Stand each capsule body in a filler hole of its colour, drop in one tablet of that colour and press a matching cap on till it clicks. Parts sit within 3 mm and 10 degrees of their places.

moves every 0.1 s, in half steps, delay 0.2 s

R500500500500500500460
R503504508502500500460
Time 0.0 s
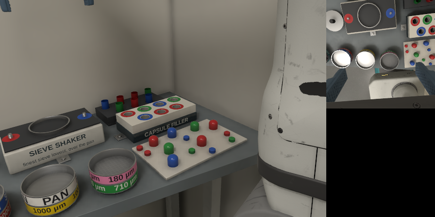C524 R452504356499600500584501554110e524456298

R505510525502500502460
R511526546503500504460
R514550564507498505460
R515566572509498505460
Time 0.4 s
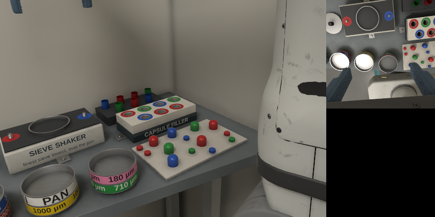C524 R453506361498600501584501554085e523456299

R517572575509500505460
R517574575509500505460
R515576572509498505500
R516576570509498505500
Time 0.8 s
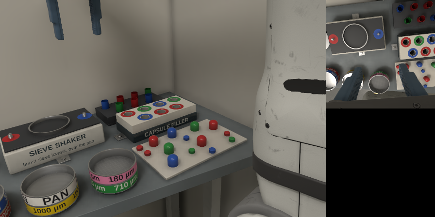C524 R457521377494600507584501555049e521457303

R516578570509498505500
R516578568509500505500
R514580568509500505500
R513576560509498507500
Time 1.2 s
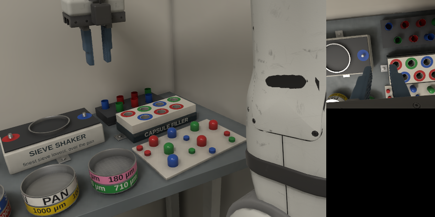C524 R460538392490599513583501556027e517458310

R510568552509498507500
R508552537507500505500
R503536523506500503500
R501520508506500503500
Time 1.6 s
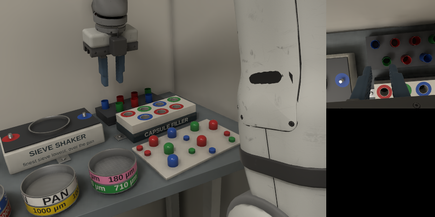C524 R462551402486597518583501556027e515459316

R502508502
hold
hold
hold
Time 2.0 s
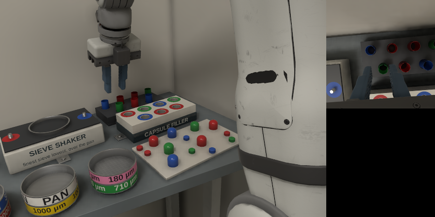C524 R463555405484596521583501556027e514460318

R502508498
R506518499
R506530499
R504536499
R502538498
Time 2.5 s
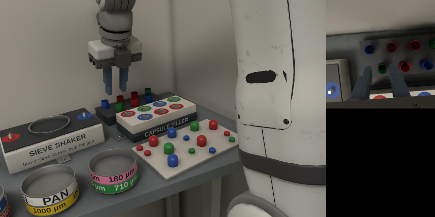C524 R463558404484596521583501556027e514460319

R502536500
R500526500
R500516498
R500506500
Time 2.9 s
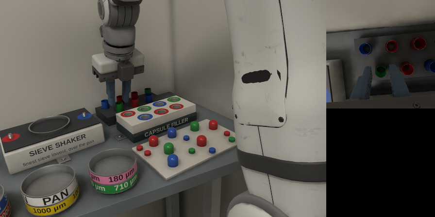C524 R464565404485596521583501556027e512461322

R500502500
hold
R500498500500500500488
hold
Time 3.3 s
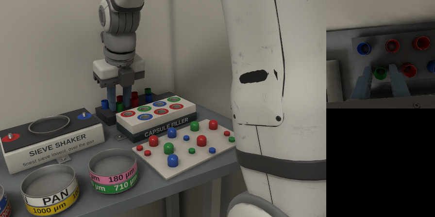C524 R464567404484596521583501556027e512461323

R500500500
hold
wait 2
R500478500
R502454498
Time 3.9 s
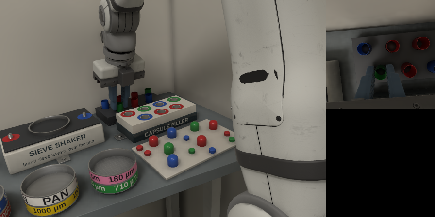C524 R464567404484596521583501556018e512461323

R509426495
R517416490
R537432478
R556464467
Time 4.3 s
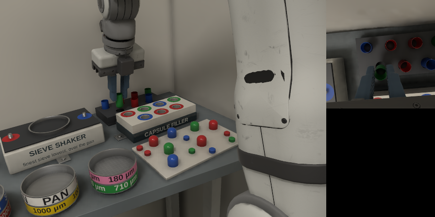C524 R464558404484596521583501556018e514460318

R565500464
R559526465
R539536477
R520530488
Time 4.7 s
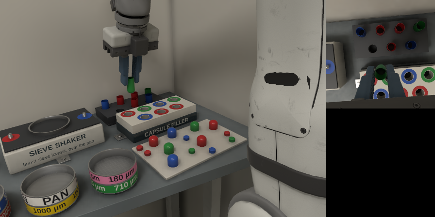C524 R476550397484596522583501556018e522457306

R506518497
hold
hold
hold
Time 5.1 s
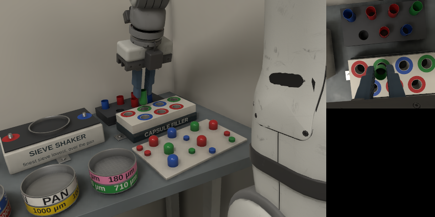C524 R480555394484596521583501556018e523457306

R500506502
R502512502
R500516502
R500518500
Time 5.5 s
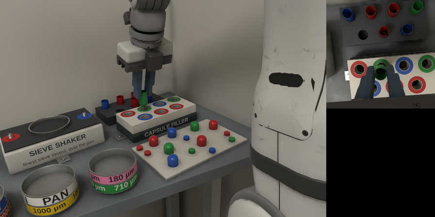C524 R480556395484596521583501556018e522457306

R500522500
R500522500
R500518500
R500510498
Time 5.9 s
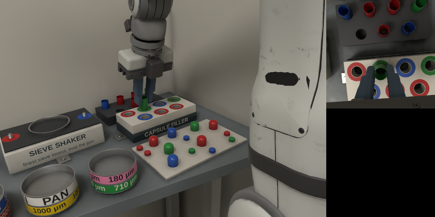C524 R480561395484596521583501556018e522457308

R500504500
hold
hold
hold
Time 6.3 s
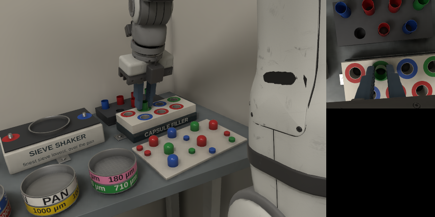C524 R480563395484596521583501556018e521457309

R500498500500500500510
R500498500500500500509
hold
hold
hold
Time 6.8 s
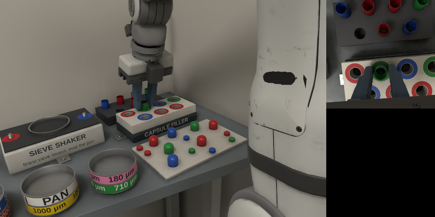C524 R480562395484596521583501556028e521457309

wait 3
R500480502
R497462510
R486460531
R473474553
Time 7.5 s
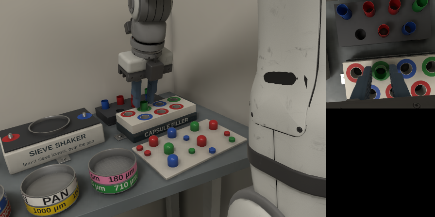C524 R480558395484596522583501556027e522457308

R468500567
R470522563
R481530544
R489526521500500500500
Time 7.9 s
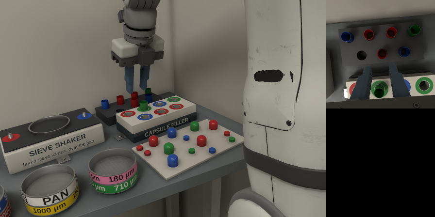C524 R474557408485597521583501556027e517460319

R497514506
hold
R500500500
hold
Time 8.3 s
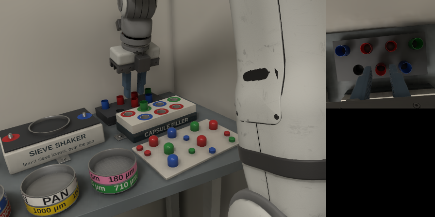C524 R473561411485597521583501556027e515461323

hold
R500508500
R500518498
R500524498
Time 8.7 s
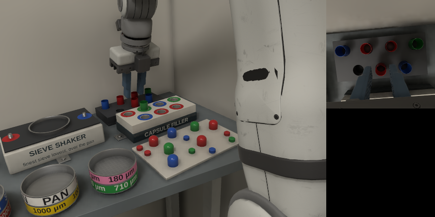C524 R473562411485597521583501556027e515461323

R500522498
R500516500
R500510500
hold
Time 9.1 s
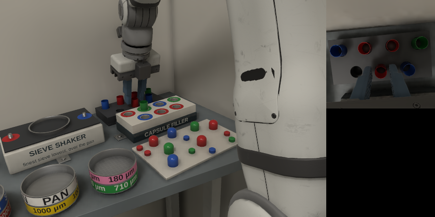C524 R473566410485597521583501556027e514462325

hold
R500500500500500500488
hold
hold
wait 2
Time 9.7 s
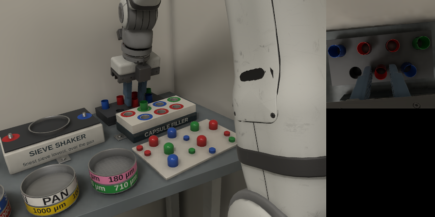C524 R473567410485597521583501556021e514462325

hold
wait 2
R500478500
R502454500
R507424495
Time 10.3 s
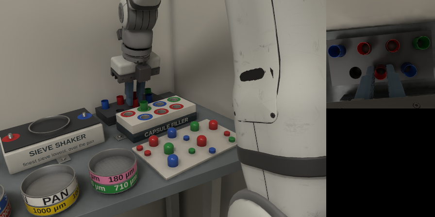C524 R473567410485597521583501556018e514462325

R517410490
R539420479
R562446467
R580482455
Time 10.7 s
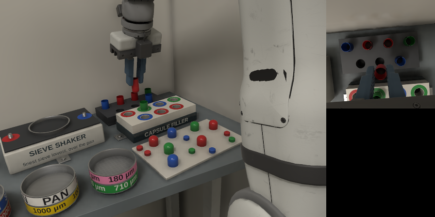C524 R475550409484596521583501556018e517459318

R587512450
R580532455
R565542466
R541538479
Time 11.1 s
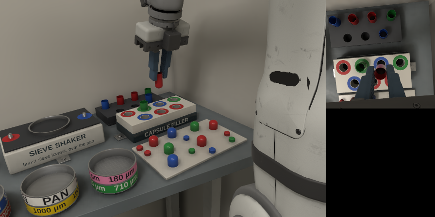C524 R492548400484596521583501556018e524457306

R522530489
R507516495
hold
R500500500
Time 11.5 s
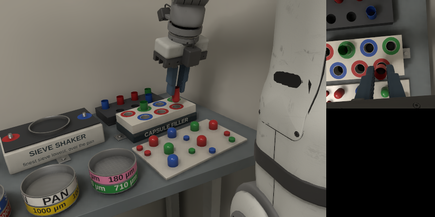C524 R500556395485597521583501556018e526456302

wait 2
R500504502
R500512502
R500518502
R500520500
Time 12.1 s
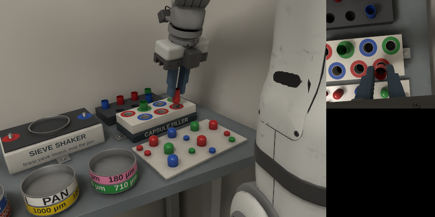C524 R500556396485597521583501556018e526456302

R500520500
R500520500
R498516500
R500510500
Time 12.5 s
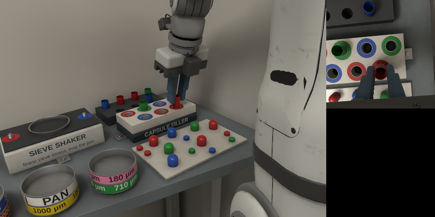C524 R500561396485597521583501556018e525457305

R500506500
R500502500
hold
hold
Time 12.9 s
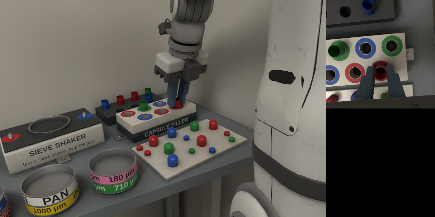C524 R500563396485597521583501556018e525457306

R500500500500500500510
R500500500500500500509
hold
hold
hold
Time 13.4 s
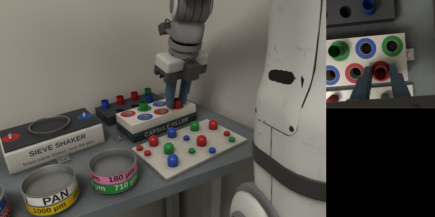C524 R500563396485597521583501556027e525457306

hold
R495490507
R487482521
R472480549
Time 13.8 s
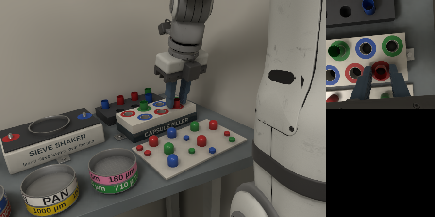C524 R500563396485597521583501556027e525457306

R456484577
R446490594
R444494596
R447498588
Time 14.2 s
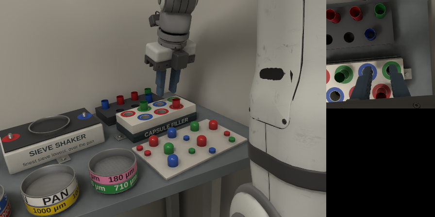C524 R493559408485597521583501556027e523458314

R454504577
R469512553
R482516530
R493510511
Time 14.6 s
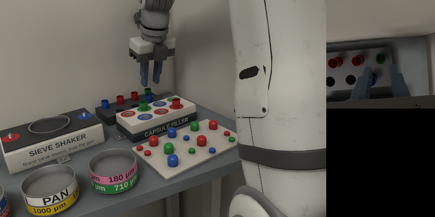C524 R482560427485597520583501556027e516464333

hold
hold
hold
R500510500
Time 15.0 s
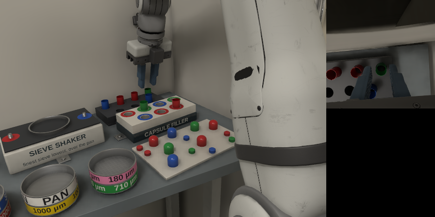C524 R481561428485597521583501556027e515465335

R500518500
R500524500
R500522500
R500516500
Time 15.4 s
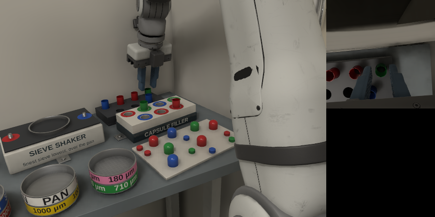C524 R481564428485597521583501556027e515466336

R500510500
hold
hold
R500500500500500500488
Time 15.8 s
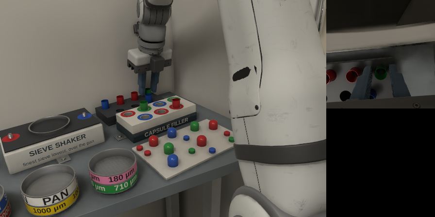C524 R481567428485597521583501556027e514466337

hold
hold
hold
hold
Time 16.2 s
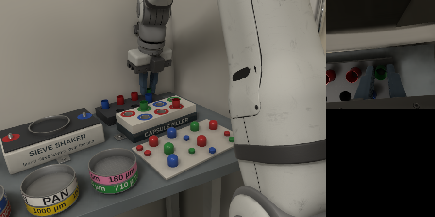C524 R481567428485597521583501556019e514466337

hold
R502476500
R502452498
R510440487
R521442474
